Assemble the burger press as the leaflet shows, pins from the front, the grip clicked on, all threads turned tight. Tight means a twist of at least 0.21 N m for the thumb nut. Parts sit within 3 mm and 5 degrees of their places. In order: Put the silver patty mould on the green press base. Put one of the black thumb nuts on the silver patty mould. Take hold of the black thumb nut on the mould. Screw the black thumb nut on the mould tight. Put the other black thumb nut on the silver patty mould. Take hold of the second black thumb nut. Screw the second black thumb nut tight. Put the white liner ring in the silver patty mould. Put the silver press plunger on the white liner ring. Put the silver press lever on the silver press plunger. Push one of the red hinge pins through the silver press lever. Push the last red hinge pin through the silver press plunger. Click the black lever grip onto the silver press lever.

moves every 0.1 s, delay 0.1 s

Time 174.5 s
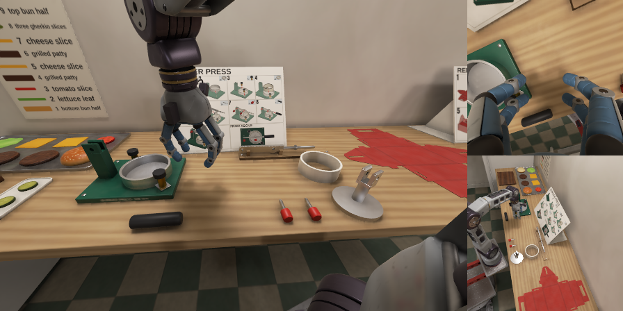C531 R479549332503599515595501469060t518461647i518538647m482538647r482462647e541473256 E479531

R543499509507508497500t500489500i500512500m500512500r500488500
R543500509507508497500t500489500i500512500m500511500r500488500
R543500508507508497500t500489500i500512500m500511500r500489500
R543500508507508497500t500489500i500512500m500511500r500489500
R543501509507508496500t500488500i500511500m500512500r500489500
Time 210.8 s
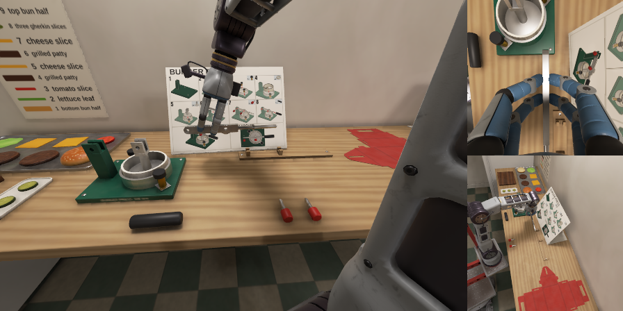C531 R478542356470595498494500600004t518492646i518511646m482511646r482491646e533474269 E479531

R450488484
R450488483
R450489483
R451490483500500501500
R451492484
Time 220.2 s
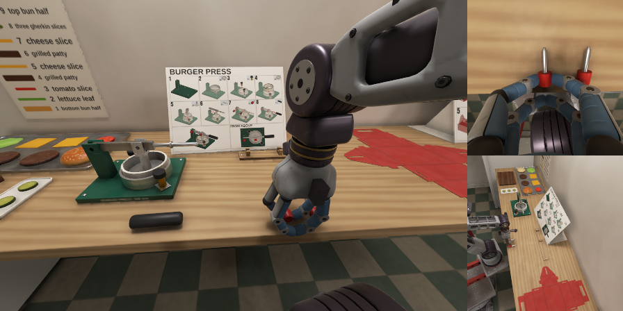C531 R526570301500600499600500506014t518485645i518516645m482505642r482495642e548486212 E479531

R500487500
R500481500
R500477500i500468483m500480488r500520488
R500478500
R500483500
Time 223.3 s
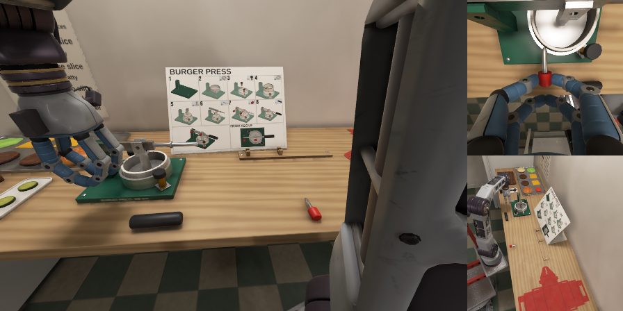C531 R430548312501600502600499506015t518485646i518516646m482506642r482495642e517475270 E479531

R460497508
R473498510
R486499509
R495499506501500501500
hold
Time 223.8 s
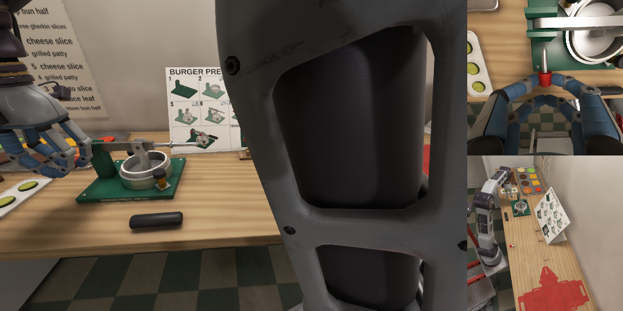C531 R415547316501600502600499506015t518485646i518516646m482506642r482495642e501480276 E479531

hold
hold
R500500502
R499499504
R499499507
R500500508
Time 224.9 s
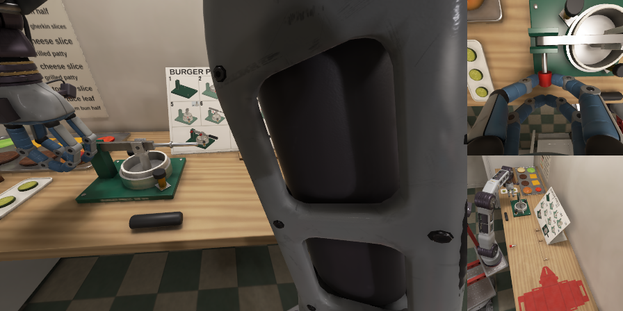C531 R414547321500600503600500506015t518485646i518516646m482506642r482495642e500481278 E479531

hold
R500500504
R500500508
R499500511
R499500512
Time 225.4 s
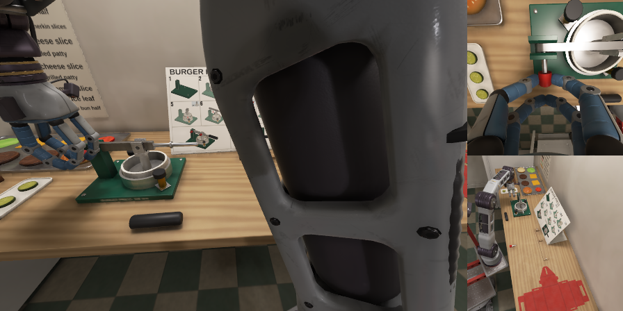C531 R415547323500600503600500506015t518485646i518516646m482506642r482495642e499481279 E479531

R499500510
R500500508
R500500506
R500500505
hold
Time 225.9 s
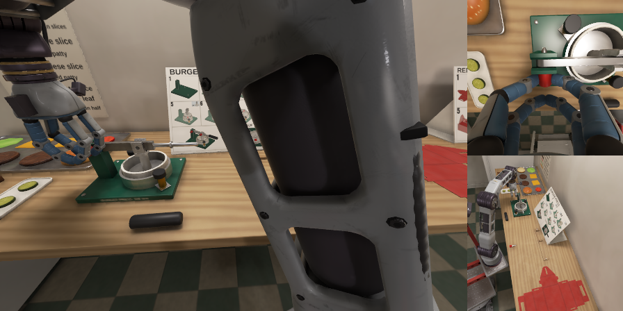C531 R414547328500600503600500506015t518485646i518516646m482506642r482495642e498482281 E479531

R500500501
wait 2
Rt500510496i500486495m500492496r500508496
Rt501500500i500499500m500499500r500501500
Rt500499500i500501500m500501500r500499500
hold
Rt500500499i500500499m500501499r500500499
Rt500499500i500500499m500501500r500499500
Rt500496500i500504500m500505501r500495501
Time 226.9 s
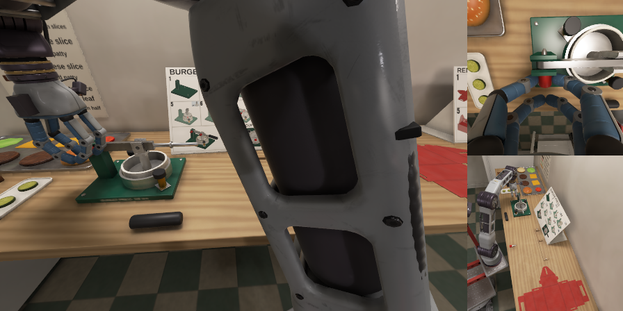C531 R414547328500600503600500506020t518483646i518518646m482508643r482493643e498483281 E479531

Rt500494500i500506500m500509502r500490502
Rt500496500i500505501m500511503r500489503
Ri500502501m500509503r500491503
Ri500499501m500506502r500494502
Rr500496501
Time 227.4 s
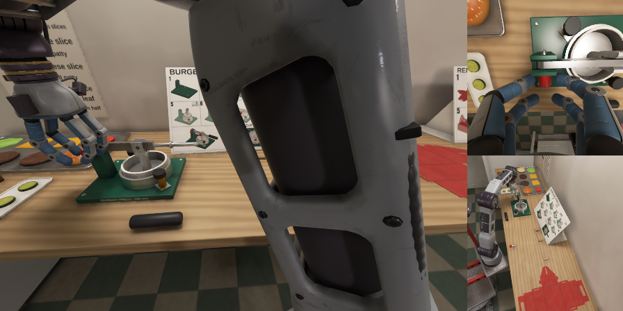C531 R414547328500600503600500506030t518477646i518523647m482519646r482481646e498483281 E479531

Ri500499500
Rm500501500
hold
R500497499
R500492496
R506484493t500497500i500504500m500505500r500496500
R515478491
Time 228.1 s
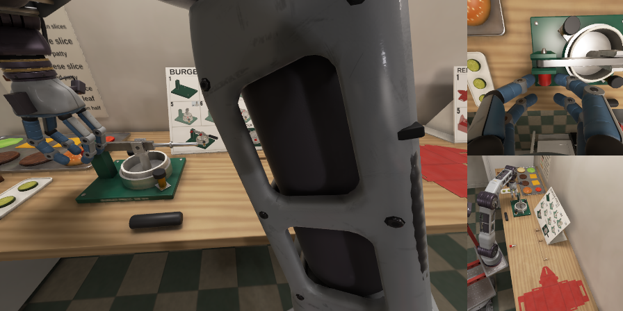C531 R414546327500600503600500506029t518477646i518522647m482521646r482478647e498482281 E479531

R527478490499500500500
R539486490r500498500
R548494491
R552500491500500499500
R552504491
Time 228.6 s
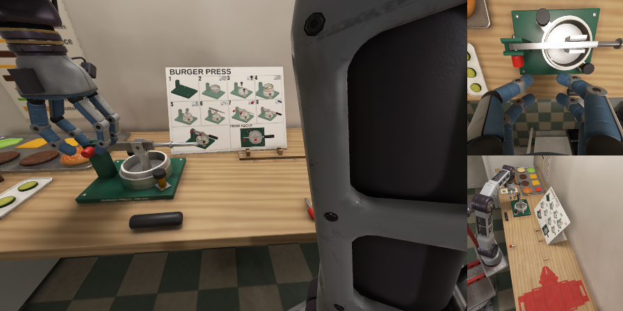C531 R430537322500600502600500506036t518474646i518526647m482526646r482474647e512477274 E479531

R552506490
R553507491
R553508491499500499500
R552508491
R552509491
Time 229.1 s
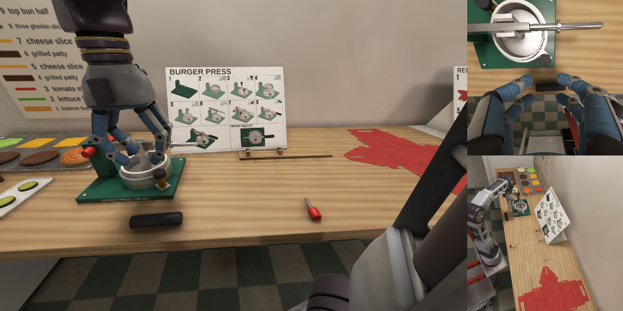C531 R458541317500600502600499506036t518474646i518526647m482526646r482474647e535473262 E479531

R552510491
R551510491
R551510491499500500500
R552511491
R552511491
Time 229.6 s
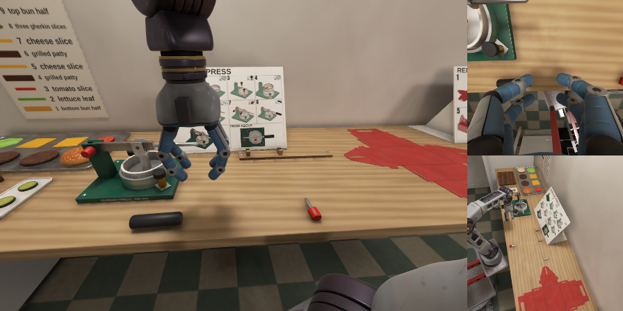C531 R485546312500600501600500506036t518474646i518526647m482526646r482474647e552475245 E479531

R552511491
R551511491
R551512491
R551512491
R552512491
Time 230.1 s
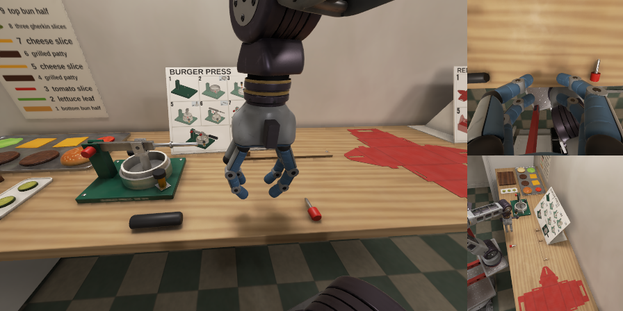C531 R512552307500600501600500506036t518474646i518526647m482526646r482474647e556482223 E479531

R551512491499499499500
R549512492
R541510494
R529506496
R517504497
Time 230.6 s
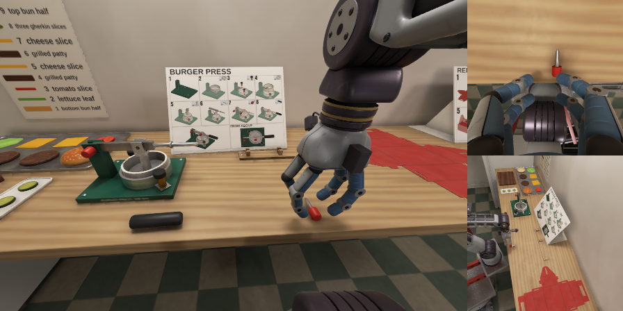C531 R537558303499600500600501506036t518474646i518526647m482526646r482474647e535487208 E479531

hold
R502500500
hold
hold
R500508501500501500500
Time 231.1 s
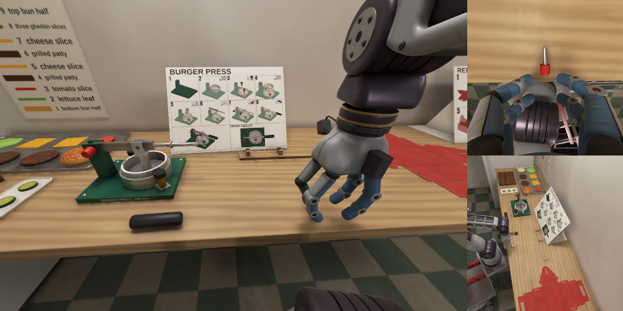C531 R541559302500600500600500506036t518474646i518526647m482526646r482474647e530487208 E479531

R501516501
R501522501
R500523501
R500518500
R500511500
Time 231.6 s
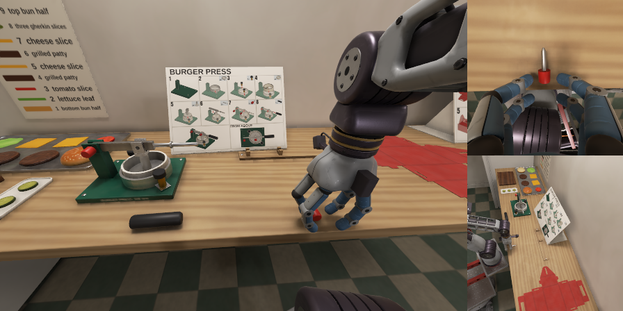C531 R542568302500600499600500506036t518474646i518526647m482526646r482474647e530486210 E479531

R500505500
hold
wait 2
Rt500503500i500496500m500497500r500504500
Rt500506500i500493500m500493500r500507500
Rt500509500i500490500m500490500r500510500
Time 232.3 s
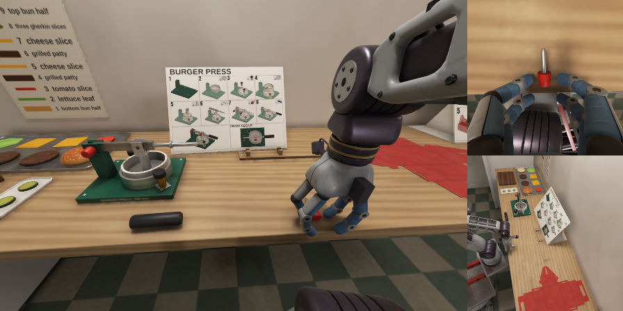C531 R542570302500600500600500506035t518475646i518525647m482526646r482475647e530486211 E479531

Rt500510500i500495500m500489500r500505500
Rt500504500i500494500m500495500r500505500
Rt500499500i500498500r500502500
Rt500508497i500483494m500488495r500515495
Rt500519491i500472486m500475487r500526487
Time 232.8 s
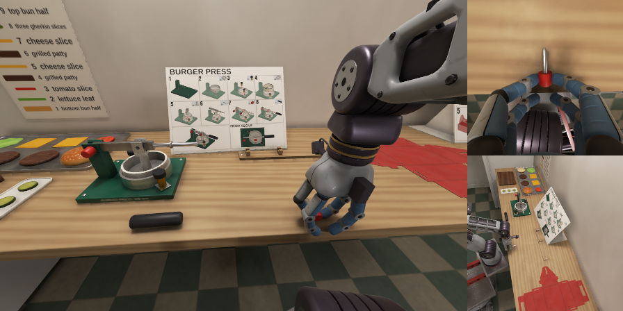C531 R542570302500600500600500506019t518483647i518518647m482515646r482484647e530486211 E479531

Rt500525488i500466481m500470483r500531482
Rt500523488i500470483m500480488r500520488
Rt500523489i500470484m500481490
Rt500521490i500471485m500482490r500518490
Rm500483491
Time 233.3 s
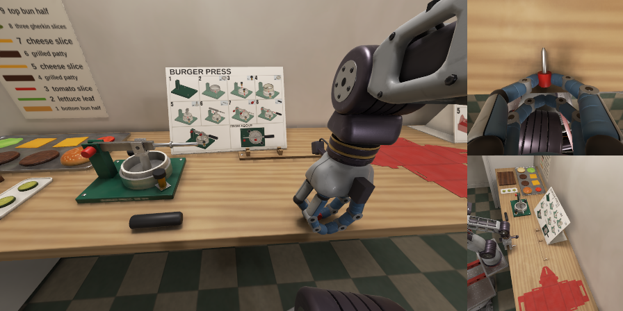C531 R542570302500600500600500506015t518485646i518515646m482505642r482495642e530486211 E479531

Rt500520491i500471486r500518491
R500499500
R500497500
R500493500i500472486m500484492r500516491
R500487500t500519492i500473487
R500481500i500474487m500485492r500515492
R500477500t500518492i500474488m500485493
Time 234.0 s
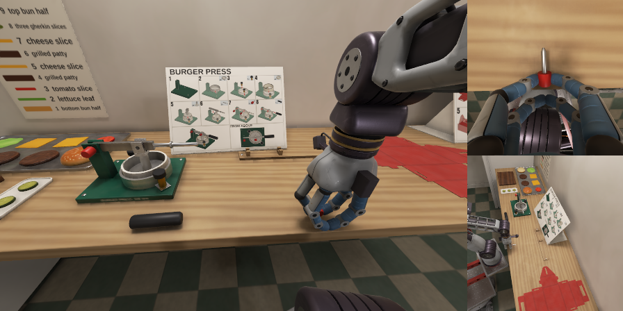C531 R542566302500600500600500506015t518485646i518515646m482505643r482495643e530486210 E479531

R500478500i500475488m500486493r500514492
R500483500t500517493i500476489m500487494r500513493
R500490500i500477490m500488494r500512494
Rt500516493
Ri500478490m500489494r500511494
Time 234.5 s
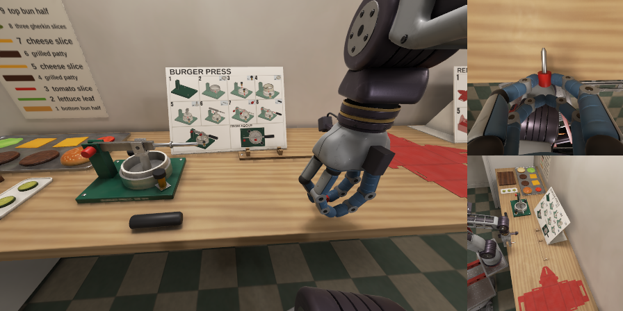C531 R542558302500600500600500506015t518485646i518515647m482506643r482495643e530487208 E479531

Rt500515494m500489495r500511495
R500500500i500479491m500490495r500510495
R496499500
R489499501i500480491r500510495
R477498503t500514494m500491496r500509495
R464496505i500480492
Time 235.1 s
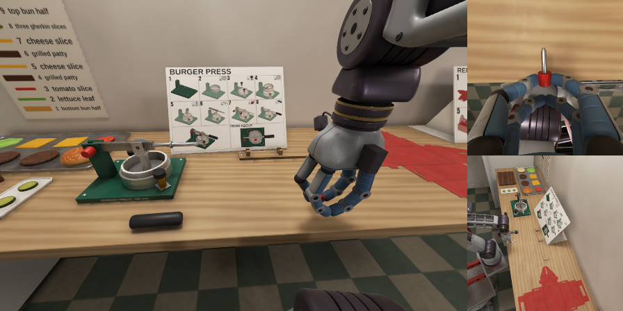C531 R538557302500600500600500505015t518484646i518515647m482506643r482495643e532487208 E479531

R455495506501500500500
R451495506
R449494507
R447494507
R446494507
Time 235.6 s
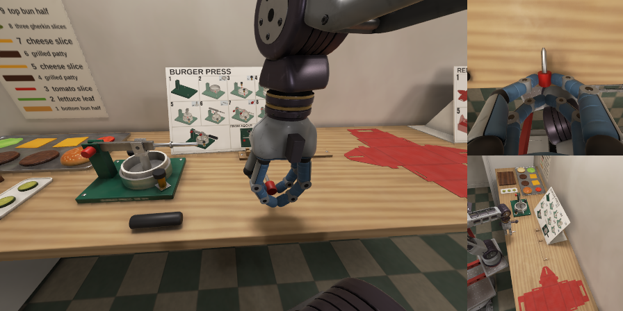C531 R514555306501600501600499506015t518484646i518515647m482506643r482494643e555483219 E479531

R446494507
R446494507501501501500
R445494507
R445494507
R446494508500500501500
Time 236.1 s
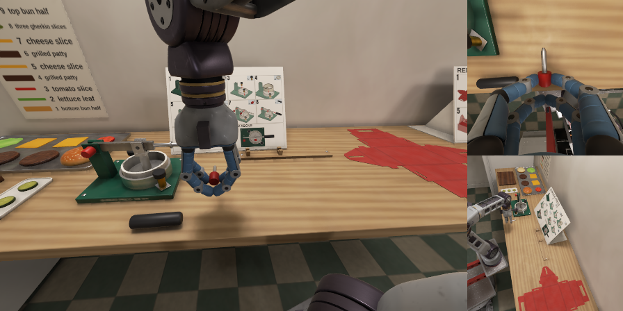C531 R486552309502600502600498505015t518484646i518515647m482506643r482494643e555476242 E479531

R446494508
R446495508501500501500
R446495507
R446494507
R450494508
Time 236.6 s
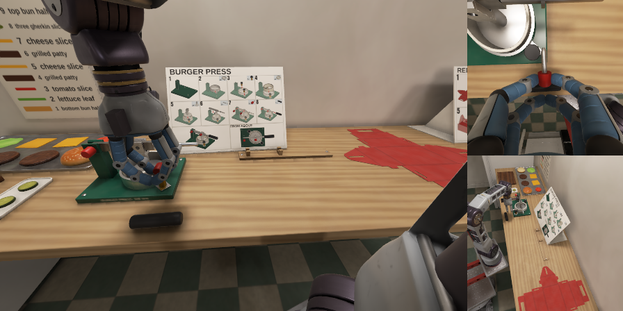C531 R458549313502600503600498505015t518484646i518516647m482506643r482494643e538473259 E479531

R458496509
R470497510501500502500
R483499509
R494499506
R499500503
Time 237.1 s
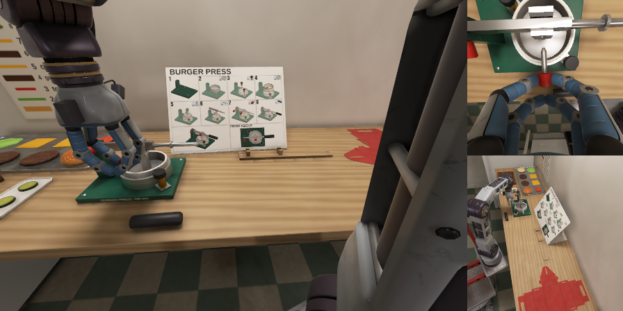C531 R441547318500600503600500505015t518484646i518516647m482506643r482494643e523474268 E479531

R500499501
hold
hold
R500500502
R499500504
R499500506
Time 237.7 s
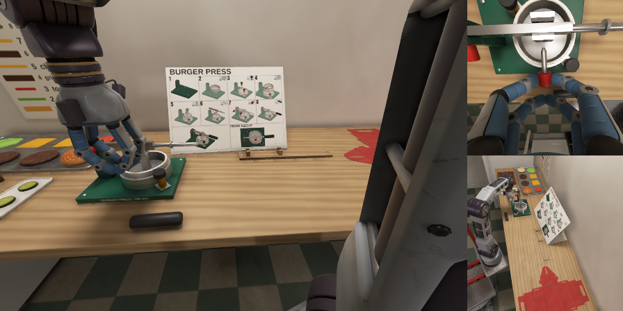C531 R441547319500600503600500505015t518484646i518516647m482506643r482494643e522474269 E479531

R500499507
R500499507
R500500506
hold
hold
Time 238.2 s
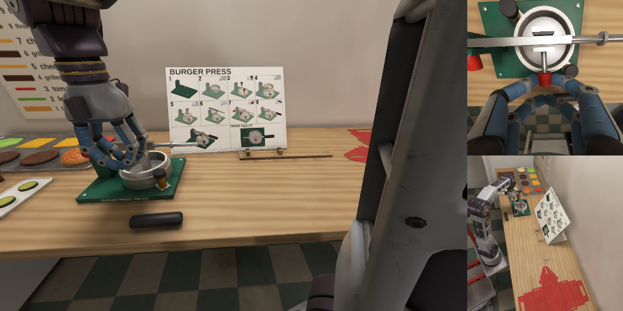C531 R441547322500600503600500505015t518484646i518516647m482506643r482494643e521475270 E479531

hold
R499500504
R499500508
R499500511
R500500511
R500500511
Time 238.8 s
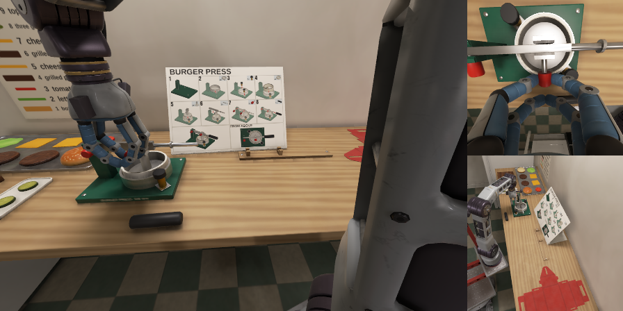C531 R441547325500600503600500505015t518484646i518516647m482506643r482494643e520475271 E479531

R499500509
R499500506
R500500504
R500499502
hold
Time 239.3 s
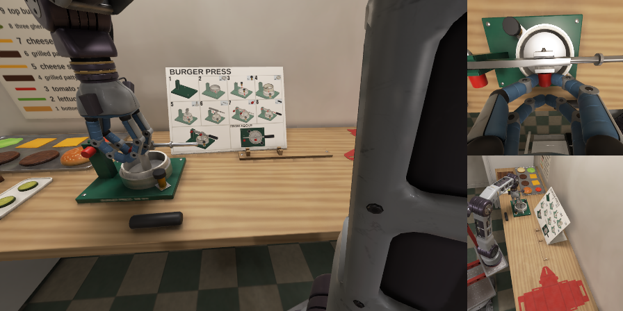C531 R441547329500600503600500505015t518484646i518516647m482506643r482494643e518475273 E479531

hold
R500500500
Rt500511496i500485494m500493497r500507497
Rt500504499i500495499m500498499r500502499
Rt500499500i500501500m500501500r500499500
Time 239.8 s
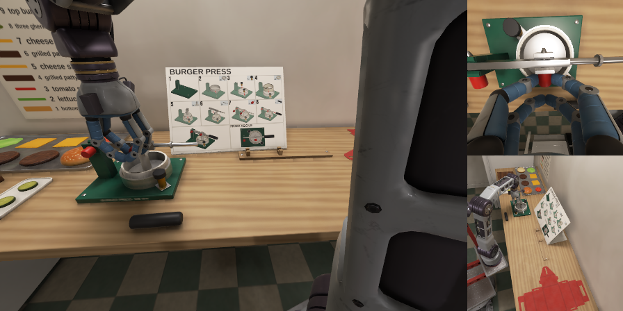C531 R440547329500600503600500505016t518484646i518516647m482506643r482494643e518475273 E479531

hold
Rt500499500m500501500
Ri500500499m500501500r500499500
Rt500497500i500503500m500503500r500497500
Rt500494499i500506499m500509501r500491501
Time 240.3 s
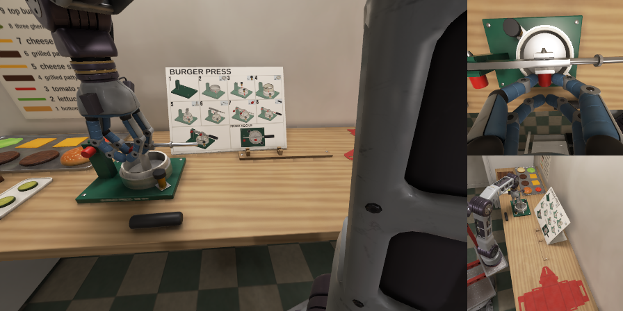C531 R440547329500600503600500505020t518482647i518518647m482508643r482492643e518475273 E479531

Ri500505499m500511502r500489502
Rt500498500i500502500m500510503r500490503
Rt500501500r500493502
Rm500504501
hold
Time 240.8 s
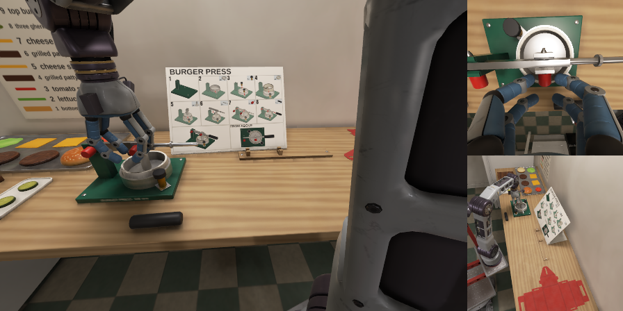C531 R440547329500600503600500505029t518477646i518522647m482520646r482480646e518475273 E479531

hold
R501495498
R502491494499498499500t500498500i500502500m500503500r500497500
R505490488499490499500t500494500i500506500m500506500r500494500
R509494483499480499500t500493500i500507500m500507500r500493500
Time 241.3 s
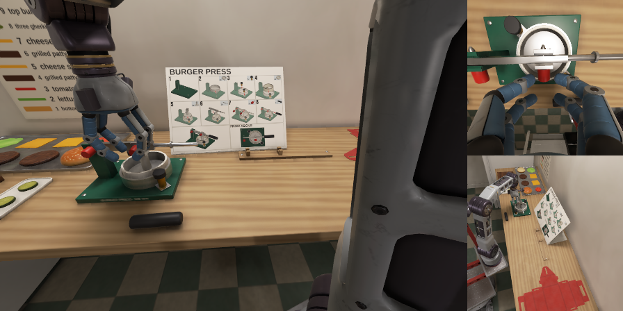C531 R441544328500600503600499508030t518477646i518523647m482523646r482477646e519475273 E479531

R514502479500468500500i500505500
R517511478499459499500
R520516478499455499500
R520518478499454499500
R521518477499454499500
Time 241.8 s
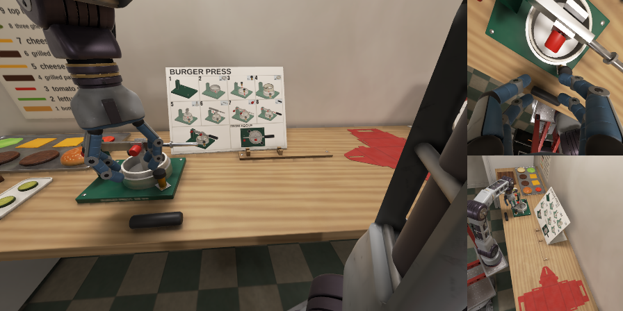C531 R449548317500600502574499567042t518471646i518529647m482529646r482471646e528474266 E479531

R520518478499454499500
R519517479499455500500
R518516480499458500500
R514512484499468499500
R509508490499479499500
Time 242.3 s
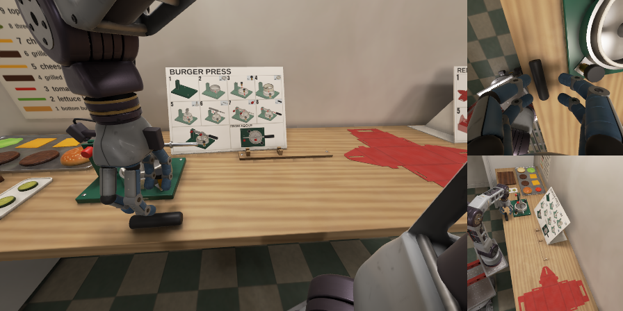C531 R459557305500600501505499600042t518471646i518529647m482529646r482471646e539473259 E479531

R504504495499490500500
hold
hold
hold
R499507500500500500500
R499516500
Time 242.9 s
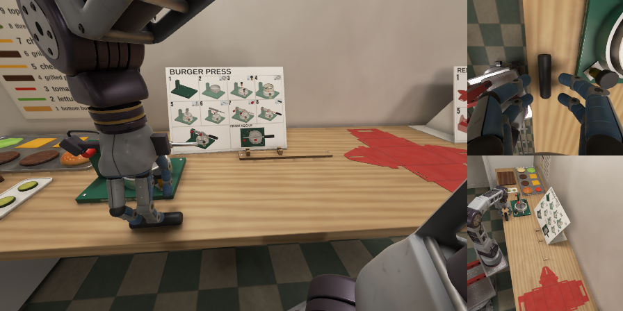C531 R461559303500600500492500600042t518471646i518529647m482529646r482471646e541473258 E479531

R500523500
R500524500
R500518500
R500511500
R500505500
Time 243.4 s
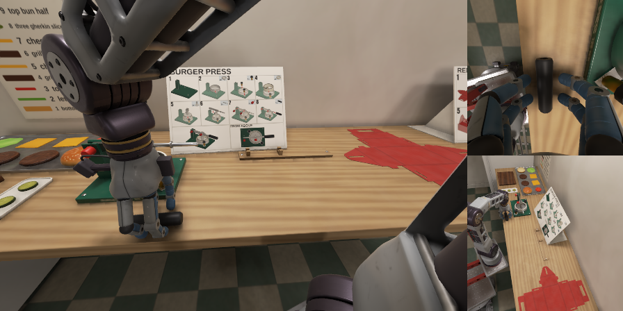C531 R461569303500600500491500600042t518471646i518529647m482529646r482471646e538473260 E479531

hold
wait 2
Rt500503500i500496500m500497500r500503500
Rt500506500i500493500m500494500r500507500
Rt500509500i500490499m500490500r500510500
Rt500510500i500493500m500489500r500511500
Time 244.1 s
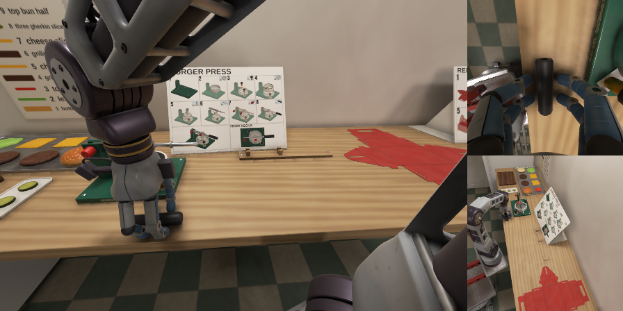C531 R461570303500600500491500600034t518475646i518524647m482525646r482475646e538473260 E479531

Rt500504500i500495500m500496500r500505500
Rt500499500i500499500m500501500r500499500
Rt500509497i500485495m500486495r500514495
Rt500519492i500472487m500471487r500528487
Rt500527487i500464480m500463480r500537479
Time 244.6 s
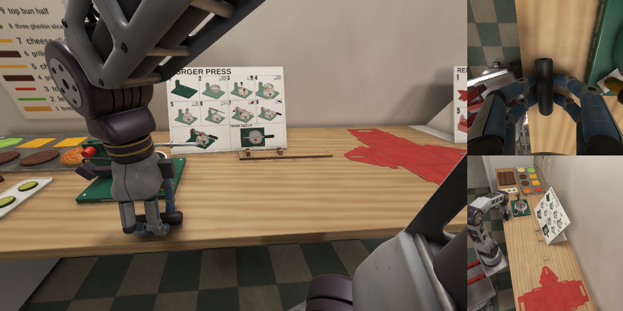C531 R461570303500600500491500600022t518481646i518518646m482519646r482482646e538473260 E479531

hold
Rr500536480
hold
Rt500524488
hold
R500499500
R500497500
R500493500
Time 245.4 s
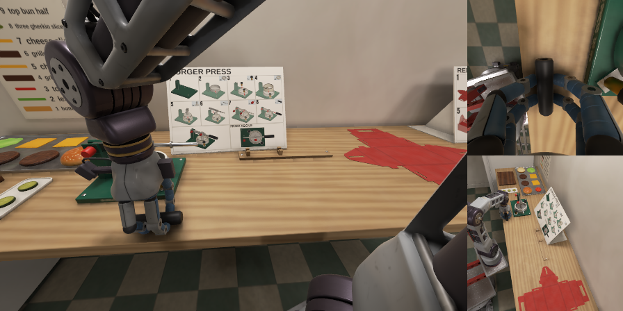C531 R461570303500600500491500600020t518482645i518518646m482518646r482483646e538473260 E479531

R500487500
R500481500
R500476500
R500478500
R500483500
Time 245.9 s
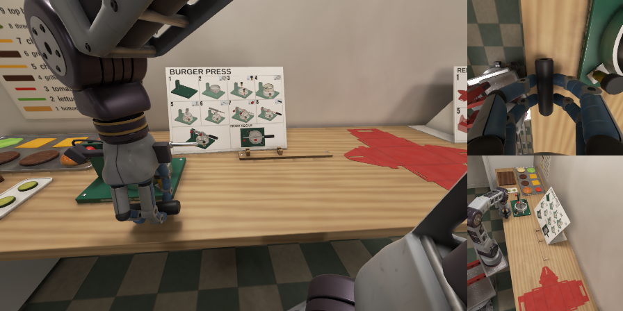C531 R461561303500600500491500600020t518482645i518518646m482518646r482483646e540473258 E479531

R500490500
hold
hold
hold
R502494502
R505487506
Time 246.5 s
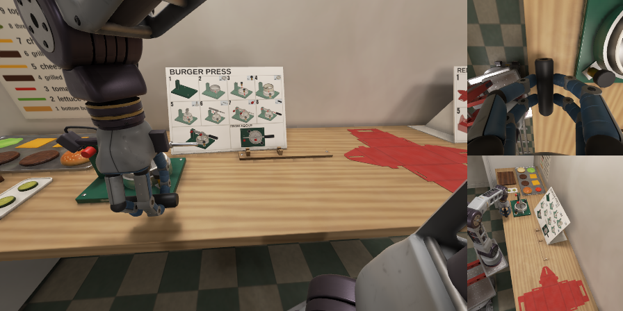C531 R461557303500600500491500600020t518482645i518518646m482518646r482483646e541473258 E479531

R511478513
R517473521
R524473528500501500500
R528477533
R530482536501501500500
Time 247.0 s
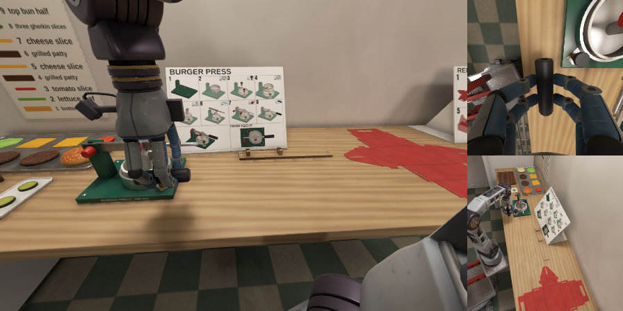C531 R468546312500600500492500600020t518482645i518518646m482518646r482483646e543473255 E479531

R531487538501501500500
R531492539501502500500
R531496539
R531504537501501499500
R528510535501501499500
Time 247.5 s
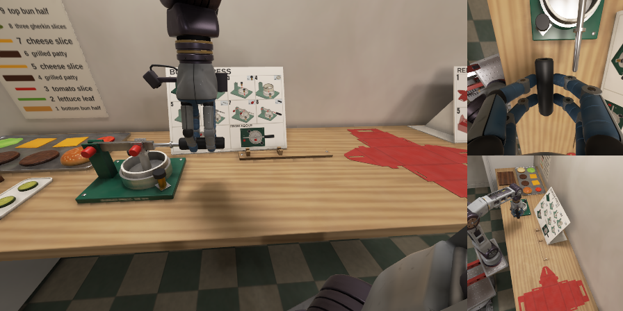C531 R484540331498600500494500600020t518482645i518518646m482518646r482483646e541473255 E479531

R518515527
R508516518
R500512508501500500500
R497506503
R497502500
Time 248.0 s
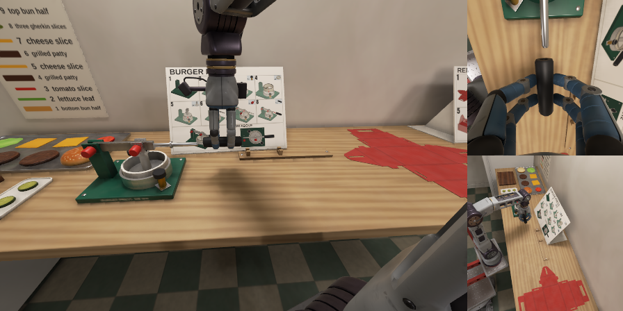C531 R492546343499600501495499600020t518482645i518518646m482518646r482483646e537473259 E479531

hold
hold
R497500500501500499500
R495501500
R492501499500501499500
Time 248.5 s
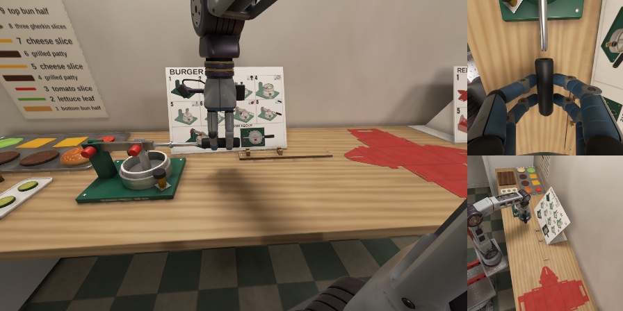C531 R491547343499600501495499600020t518482645i518518646m482518646r482483646e537473260 E479531

R491501499
R491500500
R492500500
hold
R498500500
